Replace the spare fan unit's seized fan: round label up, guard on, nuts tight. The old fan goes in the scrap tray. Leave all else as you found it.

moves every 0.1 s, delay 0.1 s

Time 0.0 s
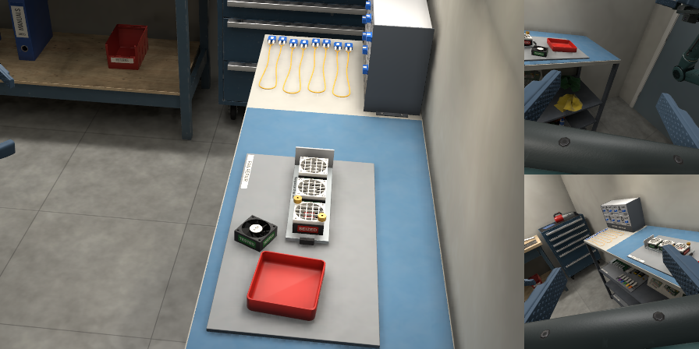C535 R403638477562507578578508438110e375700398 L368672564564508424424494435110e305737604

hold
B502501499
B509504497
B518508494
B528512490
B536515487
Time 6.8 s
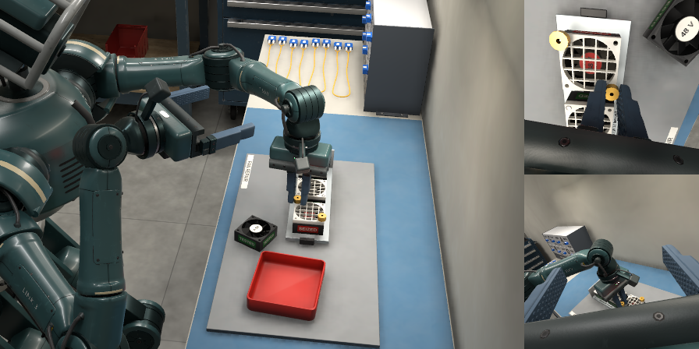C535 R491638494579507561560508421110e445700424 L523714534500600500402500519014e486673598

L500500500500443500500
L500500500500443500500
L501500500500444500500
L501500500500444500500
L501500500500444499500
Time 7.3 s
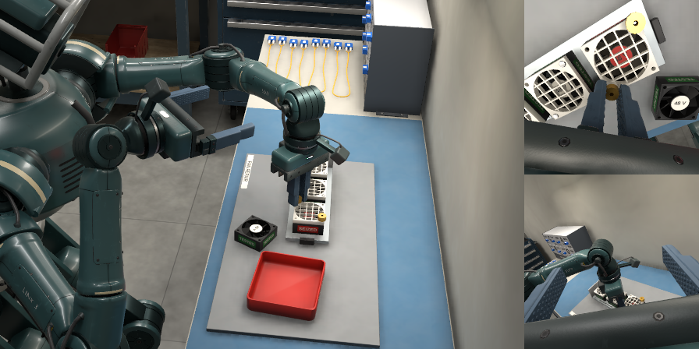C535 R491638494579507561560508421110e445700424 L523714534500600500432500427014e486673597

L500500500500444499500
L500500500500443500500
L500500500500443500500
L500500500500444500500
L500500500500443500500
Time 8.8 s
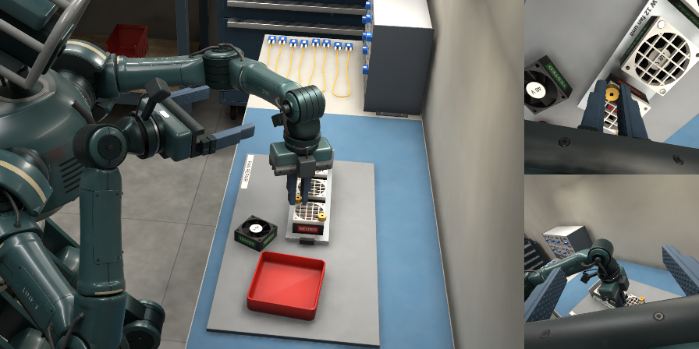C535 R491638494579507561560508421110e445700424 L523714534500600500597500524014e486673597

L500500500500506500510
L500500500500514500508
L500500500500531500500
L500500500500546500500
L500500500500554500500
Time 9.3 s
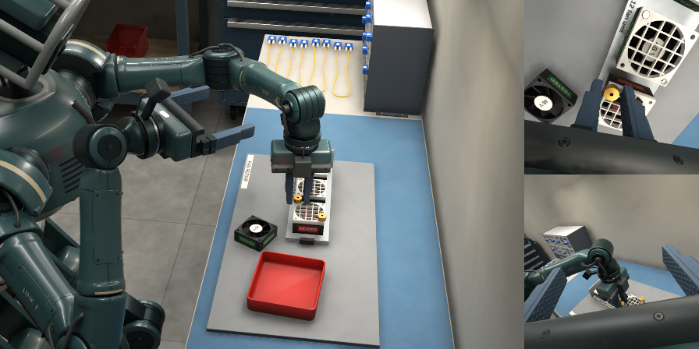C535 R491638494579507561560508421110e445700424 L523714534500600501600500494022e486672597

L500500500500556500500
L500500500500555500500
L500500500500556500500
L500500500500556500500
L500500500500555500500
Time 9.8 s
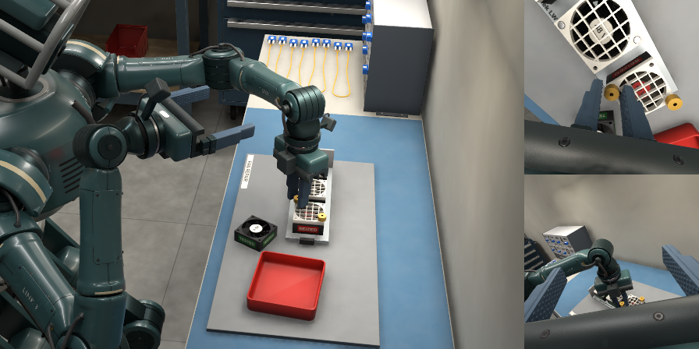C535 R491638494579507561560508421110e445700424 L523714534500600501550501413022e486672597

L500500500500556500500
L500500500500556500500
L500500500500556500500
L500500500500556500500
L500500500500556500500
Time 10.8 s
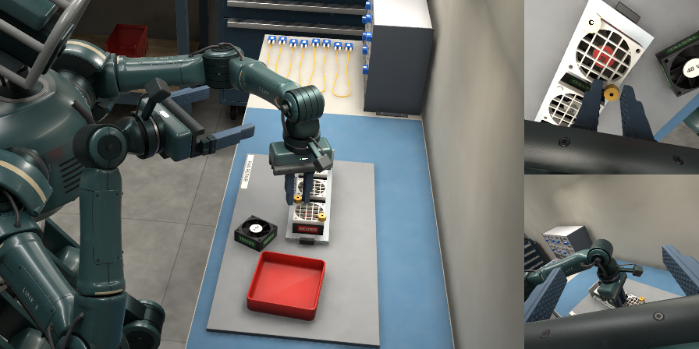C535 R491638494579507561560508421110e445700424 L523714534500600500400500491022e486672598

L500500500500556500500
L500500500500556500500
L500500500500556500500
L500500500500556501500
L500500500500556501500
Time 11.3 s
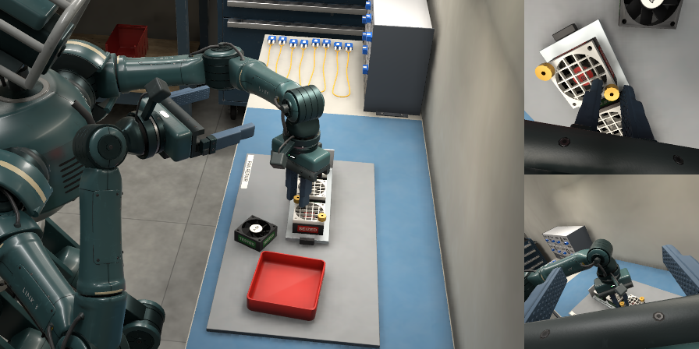C535 R491638494579507561560508421110e445700424 L523714534500600500438500579022e486672598

L500500500500555500500
L500500500500556500500
L500500500500556500500
L500500500500556500500
L500500500500554500500
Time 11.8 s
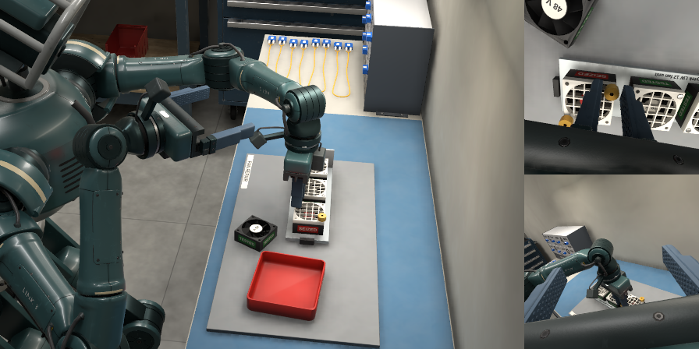C535 R491638494579507561560508421110e445700424 L523714534499600500532500595022e486672597

L500500500500542500500
L500500500500528500500
L500500500500514500500
L500500500500505500500
hold
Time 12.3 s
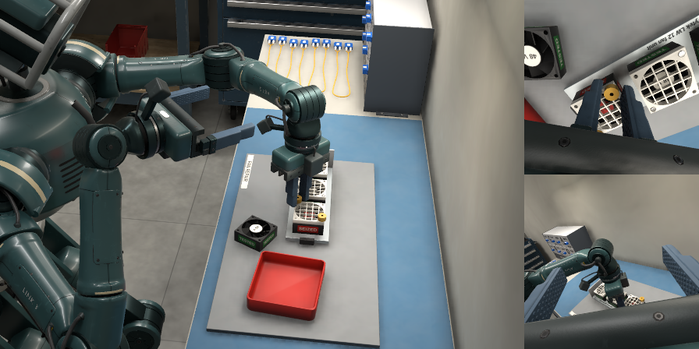C535 R491638494579507561560508421110e445700424 L523714534499600500577500564022e486672597

hold
L500500500500497500478
L500500500500491500500
L500500500500473500500
L500500500501455500500
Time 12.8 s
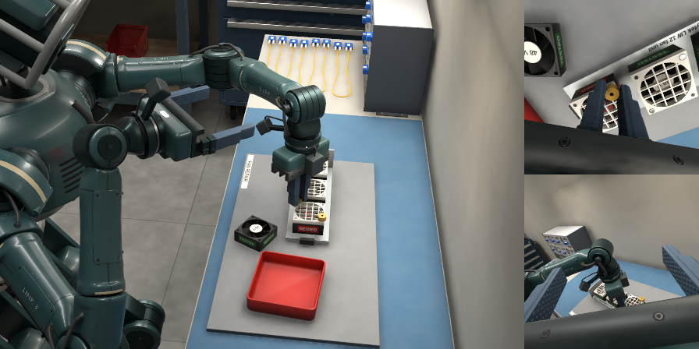C535 R491638494579507561560508421110e445700424 L523714534499600500571500571014e486672597

L500500500501446500500
L500500500501445500500
L500500500500443500500
L500500500501444500500
L500500500501444500500
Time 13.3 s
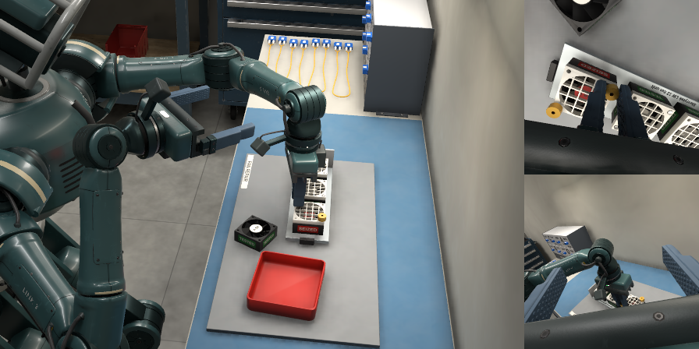C535 R491638494579507561560508421110e445700424 L523714534499600500482499598014e486672597

L500500500501444500500
L500500500501444500500
L500500500501443500500
L500500500501444500500
L500500499501443500500
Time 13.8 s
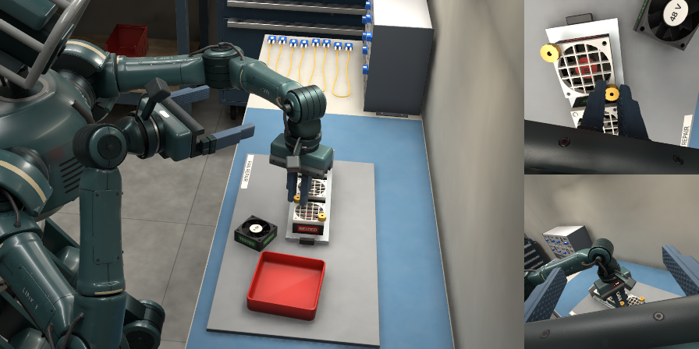C535 R491638494579507561560508421110e445700424 L523714534499600500407499538014e486672597

L500500499501443500500
L500500499500443500500
L500500499500444500500
L500500499500444500500
L500500499500443500500
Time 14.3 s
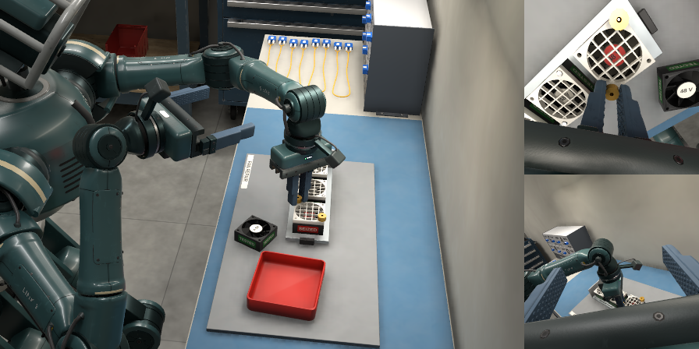C535 R491638494579507561560508421110e445700424 L523714534499600500419499442014e486672597

L500500499500443500500e500504501
L500500499501444500500
L500500499501443500500
L500500499500443500500
L500500499500443500500
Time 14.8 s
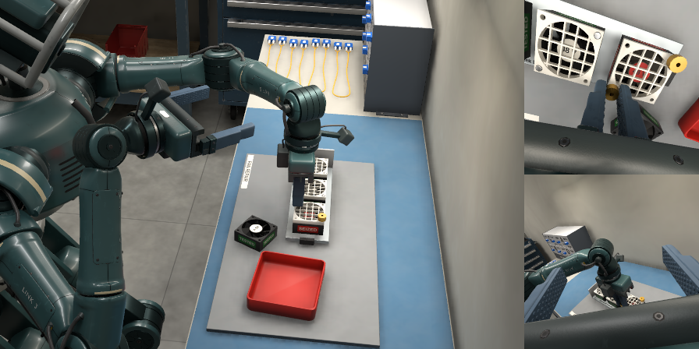C535 R491638494579507561560508421110e445700424 L523714534499600500506500400014e486672597

L500500500500444500500
L500500500500444500500
L500500500500444500500
L500500500501443500500
L500500500501443500500
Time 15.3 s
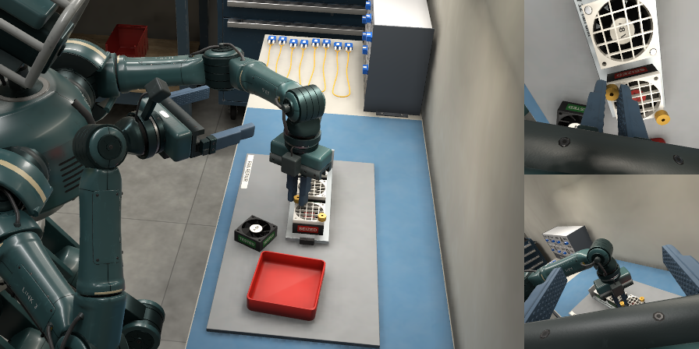C535 R491638494579507561560508421110e445700424 L523714534500600500587500451014e486672598

L500500500501445500500
L500500500500458500500
L500500500500473500500
L500500500500486500500
hold
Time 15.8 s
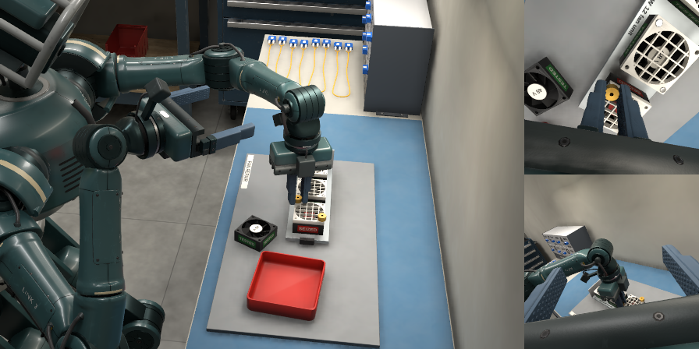C535 R491638494579507561560508421110e445700424 L523714534500600500597500524014e486672597

hold
L500500500500506500510
L500500500500514500508
L500500500500531500500
L500500500500546500500
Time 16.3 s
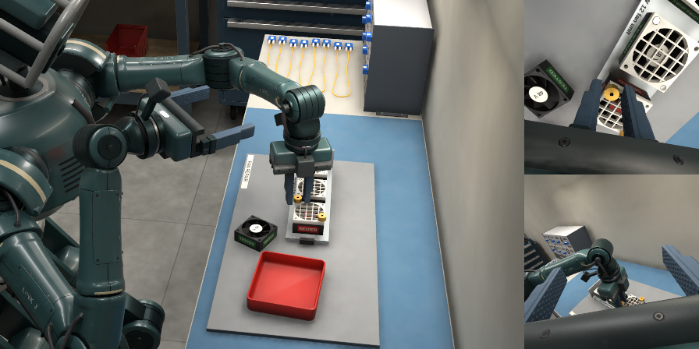C535 R491638494579507561560508421110e445700424 L523714534500600500599500512022e486672597

L500500500499554500500
L500500500499556500500
L500501500500555500500
L500500499500556500500
L500500499500556500500
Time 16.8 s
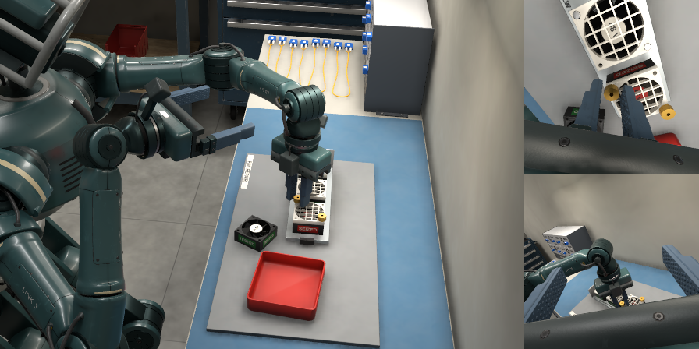C535 R491638494579507561560508421110e445700424 L523714534499600500567500426022e486672598

L500500500500556500500
L500500501500556500500
L500500500499557500500
L500500500499556500500
L500500500500556500500
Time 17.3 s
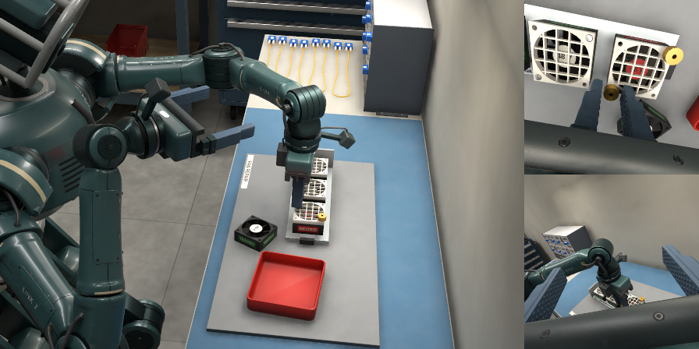C535 R491638494579507561560508421110e445700424 L523714534499600500473499404022e486672597

L500500500500555500500
L500500500500556500500
L500500500499556500500
L500500500499556500500
L500500500499556500500
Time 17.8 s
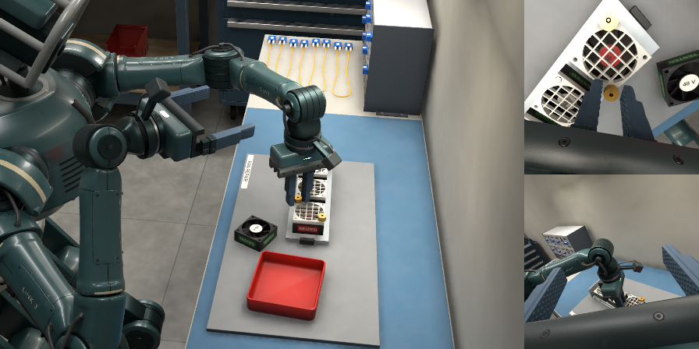C535 R491638494579507561560508421110e445700424 L523714534499600500404499471022e486672597

L500500500500556500500
L500500500500557500500
L500500500500556500500
L500500500500555500500
L500500500500555500500
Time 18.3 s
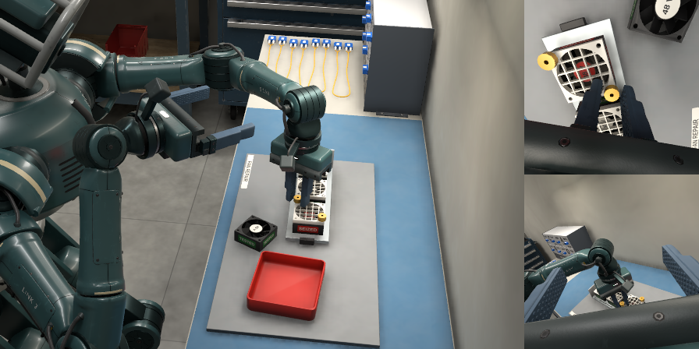C535 R491638494579507561560508421110e445700424 L523714534499600501424499565022e486672597

L500500500499556500500
L500500500499555500500
L500500501500555500500
L500500500500556500500
L500500500500556500500
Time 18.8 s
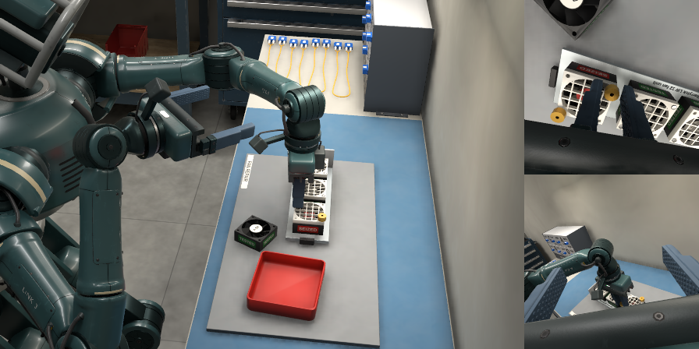C535 R491638494579507561560508421110e445700424 L523714534500600501513500599022e486672597

L500500500500554500500
L500500500500543500500
L500500500500529500500
L500500500500514500500
hold
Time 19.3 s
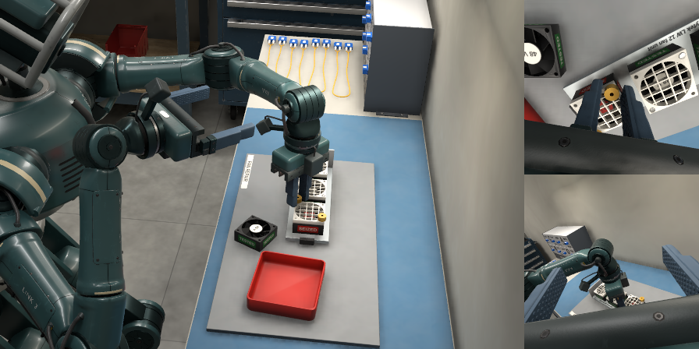C535 R491638494579507561560508421110e445700424 L523714534500600500576500564022e486672597

hold
L500500500500497500478
L500500500500491500500
L500500500500474500500
L500500500500456500500
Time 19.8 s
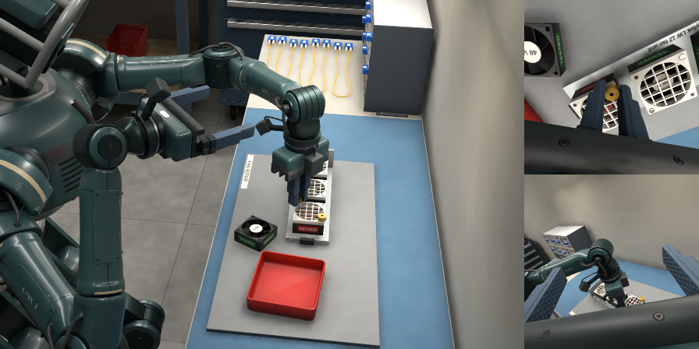C535 R491638494579507561560508421110e445700424 L523714534500600501571500571014e486672597

L500500500500446500500
L500500500500444500500
L500500500500444500500
L500500500500444500500
L500500500500444500500
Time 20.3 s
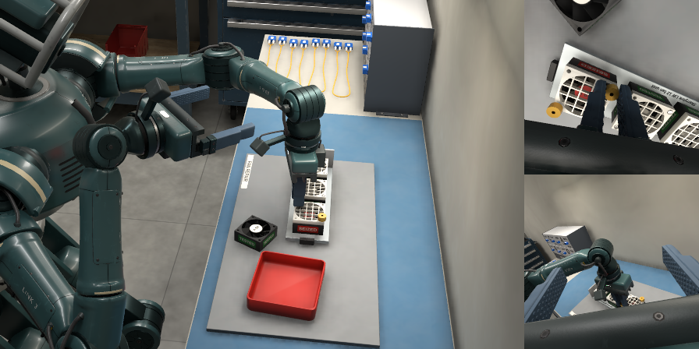C535 R491638494579507561560508421110e445700424 L523714534500600500483500598014e486672597

L500500500500443500500
L500500500500444500500
L500500500500444500500
L500500500500444500500
L500500500501443500500
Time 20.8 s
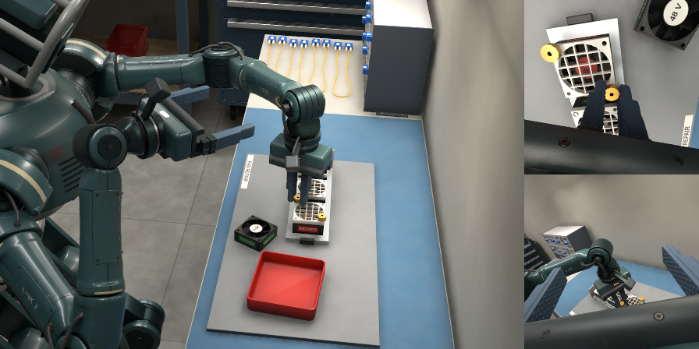C535 R491638494579507561560508421110e445700424 L523714534500600500408500538014e486672598

L500500500501443500500
L500500500500444500500
L500500500500443500500
L500500500500444500500
L500500500500445500500e501503498
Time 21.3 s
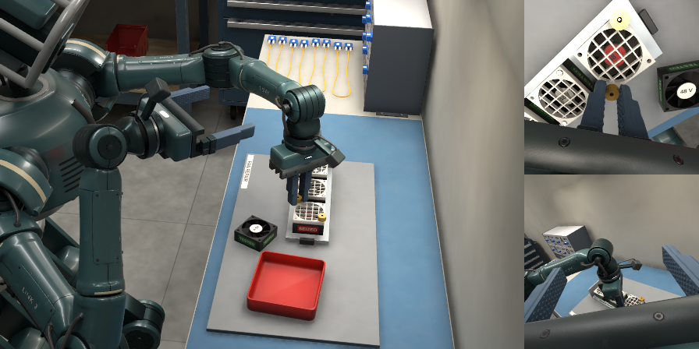C535 R491638494579507561560508421110e445700424 L523714534500600500419500442014e486672598

L500500500501443500500
L500500500501444500500
L500500500501443500500
L500500500501443500500
L500500500501443500500
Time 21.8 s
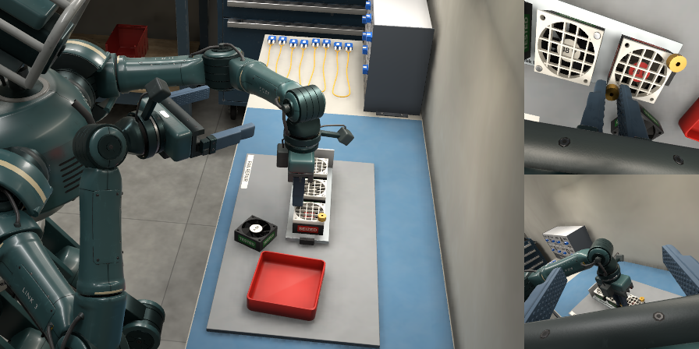C535 R491638494579507561560508421110e445700424 L523714534499600500505500400014e486672597

L500500500501444500500
L500500500501444500500
L500500500501444500500
L500500500501444500500
L500500500500443500500
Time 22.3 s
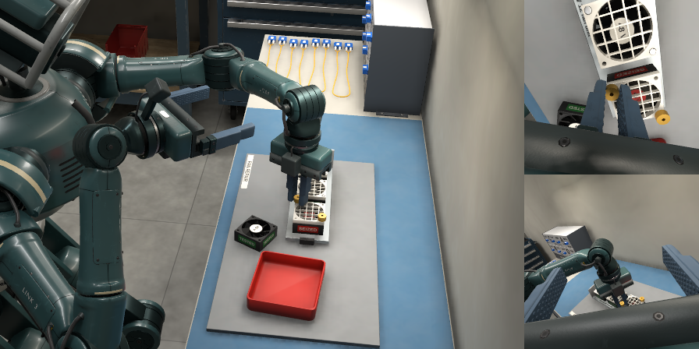C535 R491638494579507561560508421110e445700424 L523714534499600500587501452014e486672597

L500500500500446500500
L500500500500458500500
L500500500500472500500
L500500500500486500500
hold
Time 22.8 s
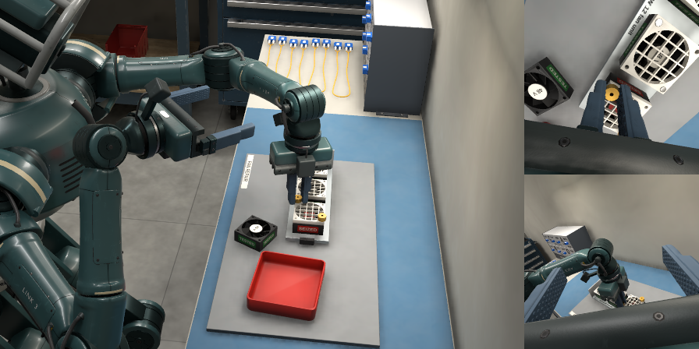C535 R491638494579507561560508421110e445700424 L523714534499600500597501523014e486672597

hold
L500500500500506500510
L500500500500514500507
L500500500500530500500
L500500500500546500500
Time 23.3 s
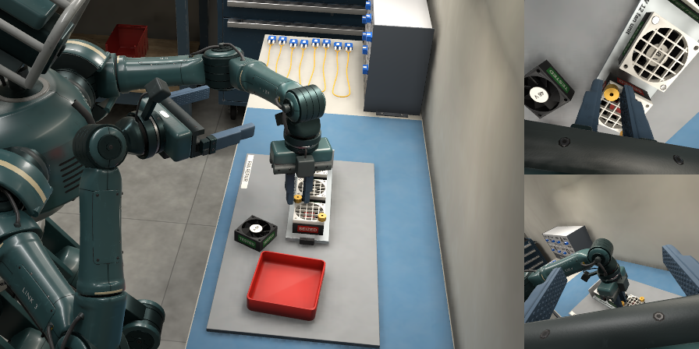C535 R491638494579507561560508421110e445700424 L523714534499600500599501511021e486672597

L500500500500554500500
L500500500500556500500
L500500500500556500500
L500500500500555500500
L500500500500555500500
